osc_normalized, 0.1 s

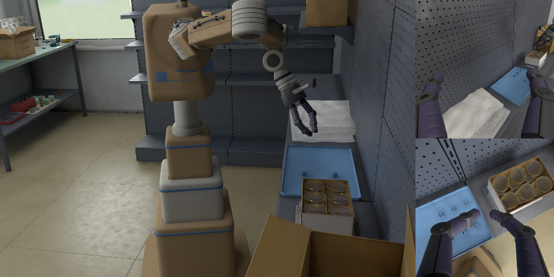R 381 -455 236, 40 -38 -84, -69 -73 0, 14, tips 0 -15 146, 0 15 147. L 420 205 425, 54 -83 -13, -84 -53 -11, 126, tips 0 75 146, 0 -74 147. Base. Camera 30 -1646 723, 3 92 -38, 100 -5 -5

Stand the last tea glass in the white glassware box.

[0.004, 0.004, 0.004, 0.000, 0.000, 0.000, 0.78, 0.000, 0.000, 0.000, 0.000, 0.000, 0.000, 0.000, 0.000, 0.000, 0.000, 0.000, 0.000, -1.00, 0.000, 0.000, 0.000, 0.000, 0.000, 0.000, 0.000, 0.000, 0.000]
